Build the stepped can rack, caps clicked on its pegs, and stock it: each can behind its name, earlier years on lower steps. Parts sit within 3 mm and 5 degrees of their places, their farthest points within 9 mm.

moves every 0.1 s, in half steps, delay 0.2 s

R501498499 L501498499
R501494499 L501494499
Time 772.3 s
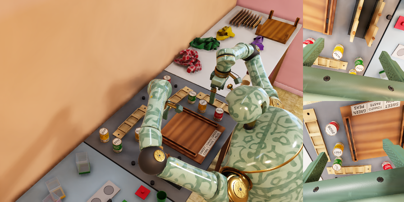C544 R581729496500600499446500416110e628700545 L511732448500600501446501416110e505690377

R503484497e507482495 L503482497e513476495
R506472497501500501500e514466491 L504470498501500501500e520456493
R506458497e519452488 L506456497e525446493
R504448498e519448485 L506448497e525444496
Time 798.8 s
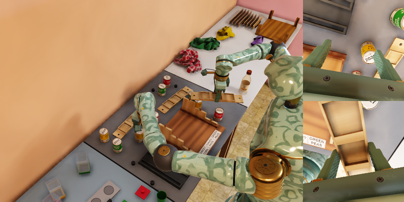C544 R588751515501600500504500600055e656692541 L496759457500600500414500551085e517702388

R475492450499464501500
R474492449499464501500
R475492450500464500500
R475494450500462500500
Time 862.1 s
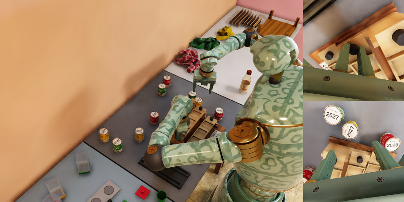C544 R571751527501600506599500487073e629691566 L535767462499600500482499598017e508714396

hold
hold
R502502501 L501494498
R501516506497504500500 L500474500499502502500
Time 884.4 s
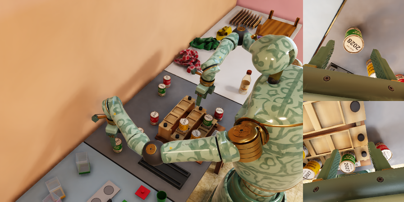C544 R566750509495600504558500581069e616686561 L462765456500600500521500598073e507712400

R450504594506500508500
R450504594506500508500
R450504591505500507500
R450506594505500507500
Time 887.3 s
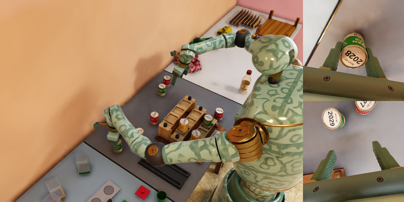C544 R540760559483598513558500582072e620690563 L463778456500600500521500598044e510717402

L500452500
L504424501
L515404504
L528396510
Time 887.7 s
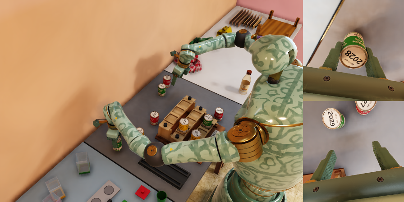C544 R540760559483598513558500582072e620690563 L463771456500600500521500598044e509715401

L546402517
L565418525
L581436534
L593456538
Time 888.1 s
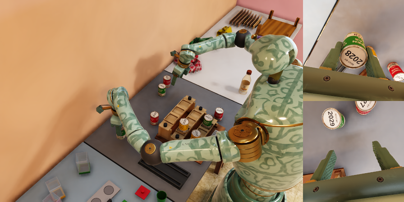C544 R540760559483598513558500582072e620690563 L470751459500600500521500598044e506707397

L602474540
L606484541
L606490544
L606490544500500500500
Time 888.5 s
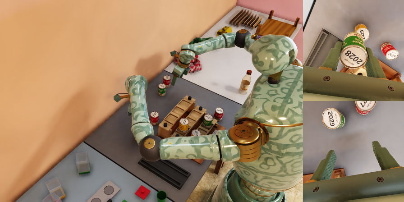C544 R540760559483598513558500582072e620690563 L490743468500600500521500598044e505702398

L605492543
L605490543
L606490544
L603490545
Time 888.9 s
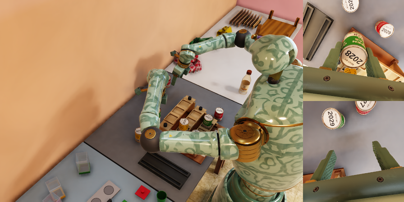C544 R540760559483598513558499582072e620690563 L512742477499600500521500598044e505700405

L605492543e519492568
Re497492500 L603492542
L603492542
L600496542
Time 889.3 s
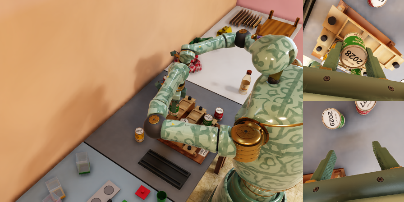C544 R540760559483598513558499582072e620690563 L534740487500600500521500598044e508697419

L599504541
L583528535
L561550527
L536560517e527554520
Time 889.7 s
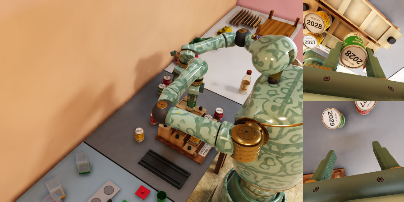C544 R540760559483598513558500582072e620689563 L555741496500600500522500598044e515695434

L515552507
L504532501
hold
hold
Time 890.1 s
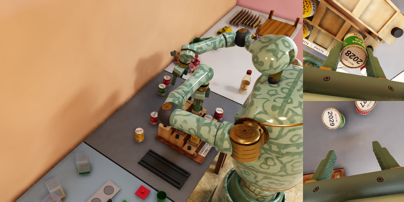C544 R540760559483598513558500582072e620689563 L562753499500600500521500598044e521704440

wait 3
L501502498
L501510498501500498500
L501516498
L501516498
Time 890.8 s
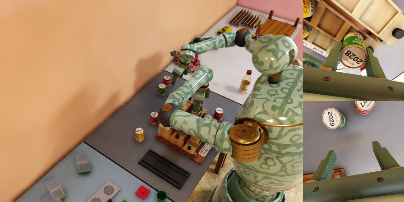C544 R540760559483598513558500582072e620689563 L562754499500600500521500598044e522705440

L500516500
L500514500
L501508498
hold
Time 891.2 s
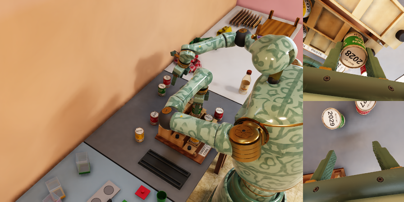C544 R540760559483598513558500582072e620689563 L562758499501600501521499598044e522708439

hold
L501502498500500500511
hold
hold
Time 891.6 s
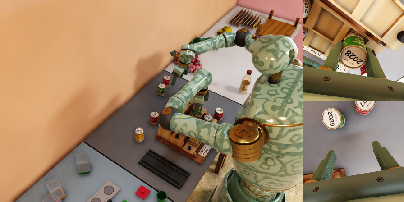C544 R540760559483598513558500582072e620689563 L562759499501600501521499598044e522709439

hold
R496500507 L500484500
R486506523502500501500 L500460500
R475512542503500503500 L494438498
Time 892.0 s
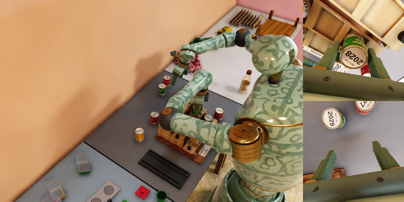C544 R540760559483598513558500582072e620689563 L562759499501600501521499598055e522709439

R467516558503500505500 L485424493
R463518566505500507500 L466434487
R462518567505500507500 L441460480e471478466
R466516560503500505500 L419490472e467506449
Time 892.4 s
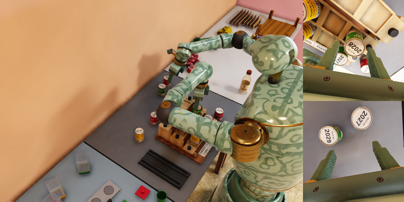C544 R535763569481597515558499582072e617691561 L559745499500600501522499598055e520700439

R473512548503500505500 L406512466e466520438
R483506530 L400522464500500500518e471526434
L400524464e477530434
L399524462499500502500
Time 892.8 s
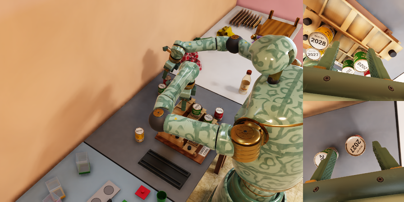C544 R528766581477596517558499582072e611696558 L541744492501600501522499598060e513699429

L399526462
L399524465
L399524465
L402524465
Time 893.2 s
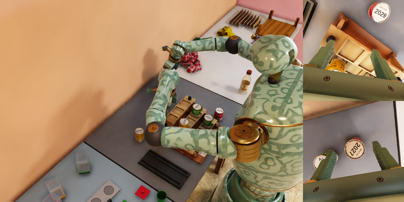C544 R528766582477596517558499582072e610696557 L519750484501600500522500598073e508705415

L402524465
L412522468
R500500500 L432516475
L457510483
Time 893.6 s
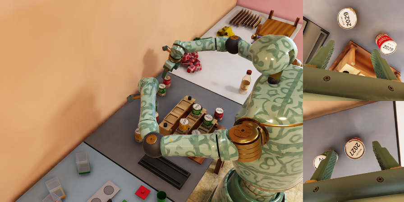C544 R528766582477596517558499582072e610696557 L497755476501600500522500598073e507709406

L481502492
hold
L502498501
hold
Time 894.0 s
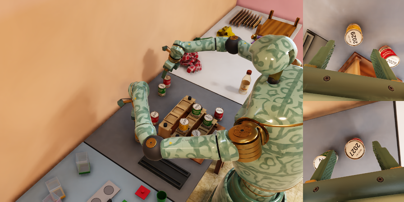C544 R528766582477596517558499582072e610696557 L489757473500600500522500598073e507710404

R501508498
R501524498
R502538501
R500548500
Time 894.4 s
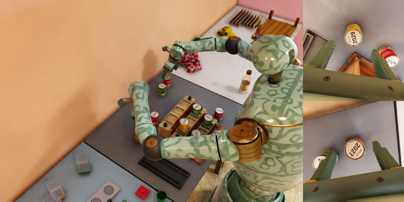C544 R528768582477596517558499582072e610697557 L489757473500600500521500598073e507710404

R500544500
R501532498
R501518498
hold
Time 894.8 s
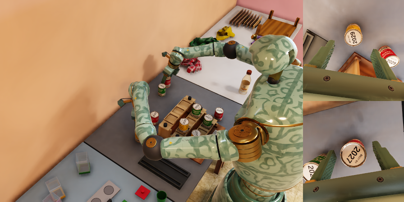C544 R528777582477596517558499582072e608702555 L489757474500600500522500598073e507710404

hold
R500498500502502501462
hold
R503498500500500500500
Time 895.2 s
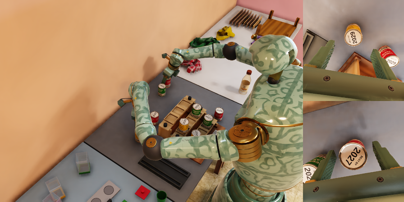C544 R528779582477596517558499582072e607704554 L489757474500600500522500598073e507710404

hold
R501494498500500500490
R501476498500502500490
R503452497500504500500
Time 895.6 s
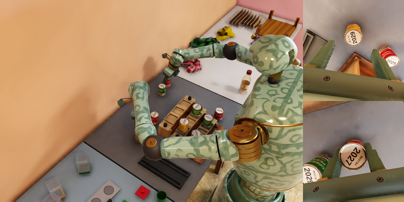C544 R528779582477596518558499581043e608704554 L490757474500600500521500598073e507710404

R506424487500510500500
R513406475501514498500
R520406454501514498500
R527416434500516500500
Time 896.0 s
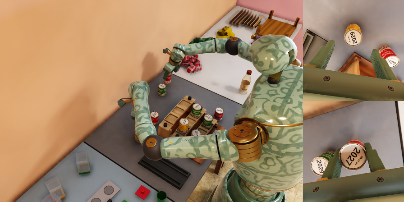C544 R529767580477596519562499578043e610698557 L489757474500600500522500598073e507710404

R534434416498518499500
R540452405498518499500
R541464401500516500500
R540468398500516500500
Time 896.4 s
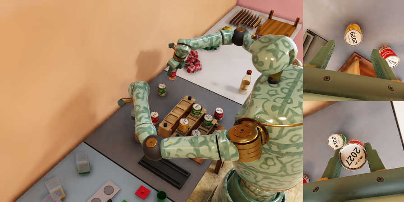C544 R534751565480595522571499570043e616687561 L490757474500600500521500598073e507710404

R540470396498516499500
R540472396500516497500
R540472396500516497500
R540470396500518500500
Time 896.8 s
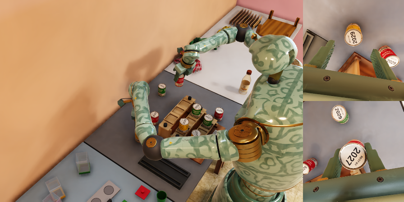C544 R542745544482595524579499561043e617681562 L490757474500600500521500598073e507710404

R542470397500518500500
R542472397498516499500
R539472397498516499500
R539472397500516500500
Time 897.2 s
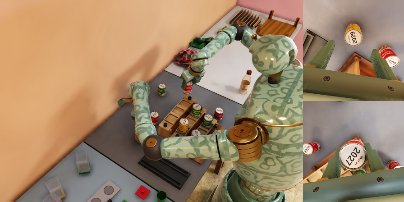C544 R551739522486595527586499550043e611677558 L490757474500600500522500598073e507710404

R540476396500516500500
R541482394498518499500
R539498397498516499500
R538522401500516500500
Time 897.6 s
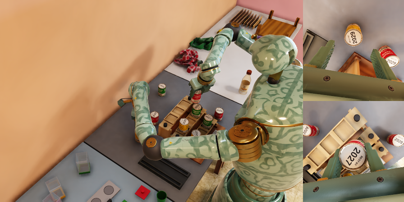C544 R559734500489595528592499540043e600673550 L490757474500600500522500598073e507710404

R530552421500516500500
R521578440498516499500
R512594463497516500500
R507600480497516500500
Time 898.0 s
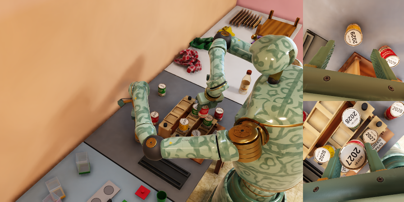C544 R566741481492595530596499528043e587678536 L490757473500600500521500598073e507710404

R503582490499512502500
R503560497500508500500e499536492
R501532498500506500500e500514497
hold
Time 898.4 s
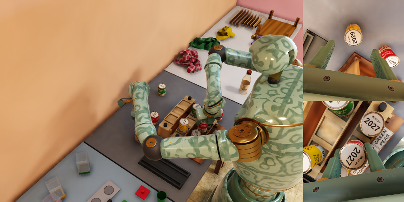C544 R567760477495595529598499518043e584693531 L489757474500600500522500598073e507710404

hold
hold
R500502500
R502508501499500502500
R502514501
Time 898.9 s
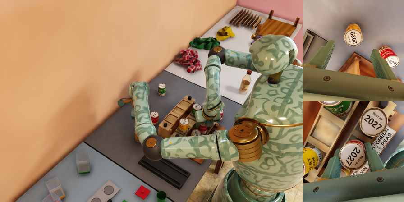C544 R567763477496595529599499516043e584695530 L490757474500600500521500598073e507710404

R500516500e500504500
R500516500e498498496
R501516498e497496497
R501508498
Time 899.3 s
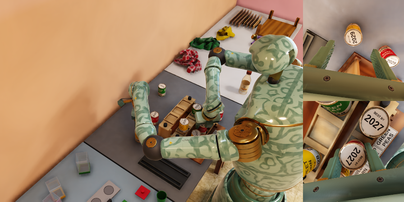C544 R567766477495596529599500516043e584696531 L490757474500600500522500598073e507710404

hold
hold
R500500500498500499511
hold
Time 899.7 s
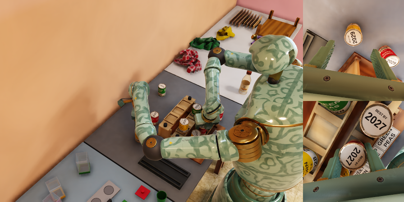C544 R567768477495596529599500516043e584696530 L490757474500600500522500598073e507710404

R501500498500500500500
hold
R503486500 L501508498
R502462501 L500526500
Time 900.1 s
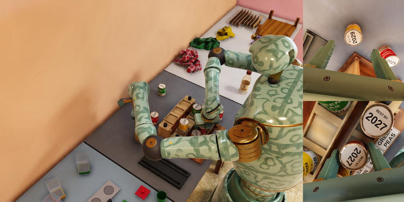C544 R567769477496596528599500516054e584696530 L490757474500600500522500598073e507710404

R499434504500496500500 L499544502
R495412509500488500500 L499558502
R488408524500482500500 L498562499
R478420542500480500500 L500558500
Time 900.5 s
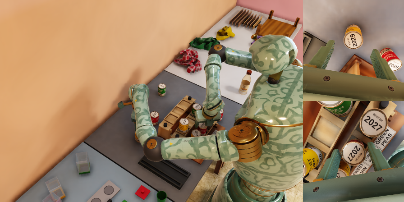C544 R567761478495596528598500517054e584691531 L489763474500600500521500598073e508713404

R466446563501478498500 L500546500
R453474581503478500500 L500534500
R449496590502478501518 L500518500502500501462
R448510594500478500500 L502506501
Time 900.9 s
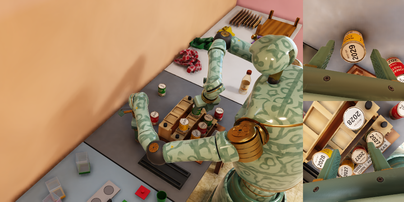C544 R562744486491596527595500532054e589677539 L489775473500600500522500598073e511719405

R446518596500478500500
R446520593502478501500
R447520591502476501500 L501500498
R448520594500476503500
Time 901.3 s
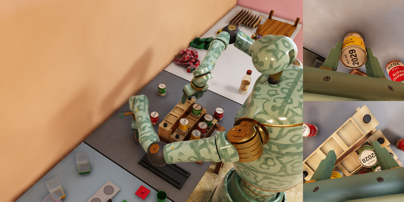C544 R551746506487596525588499547072e600676549 L489778474500600500522500598043e512721405

R449522593499478502500
R446522593500478500500
R446520593502478501500 L500490500
R447520591502478501500 L500472500
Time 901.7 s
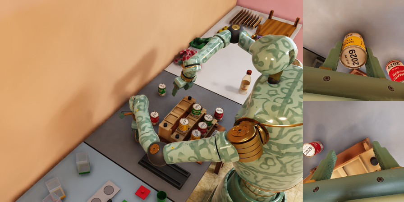C544 R539750527483596523579500561072e606680555 L489778474500600500522500598043e512721405

R449520593500478503500 L503446500
R449520590500478503500 L506424499
R455518579502480501500 L512412502
R464516561502484501500 L525406505
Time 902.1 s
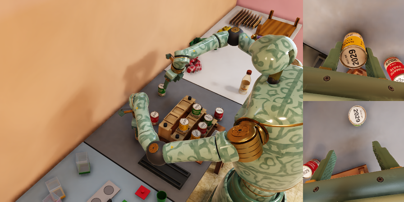C544 R528755547479596520568499574072e607684556 L489772474500600501522500598043e511718404

R478510539502490501500 L540408508498500499500
R490504515 L555416512
L570430516
L581446518
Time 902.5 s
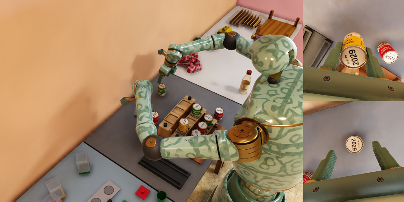C544 R521758562477596518558499581072e604688554 L494754475500600501521500598043e507708404

L590460520
L596472522
L591482521e508488538
L580494520
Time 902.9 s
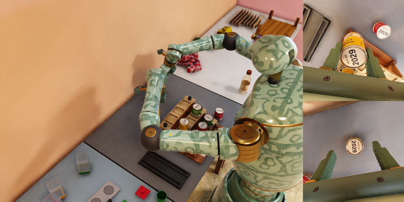C544 R520759562477596518558499581072e604689554 L510742479500600500521500598043e505699408

L558508515
L535524508500500500500
L517526504
hold
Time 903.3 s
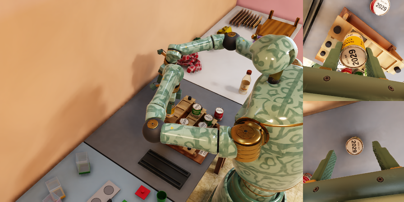C544 R520759562477596518558499581072e604689553 L526741483500600500521500598043e507698415

L503500500
hold
hold
L500504500
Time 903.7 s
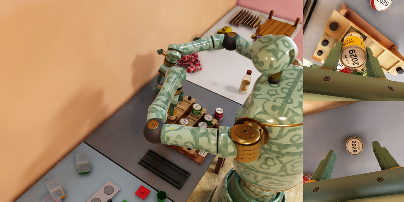C544 R520759562477596518558499581072e604689553 L529745484500600500521500598043e508701416

L500508500
L501514498
L501516498
L501516498
L501514498
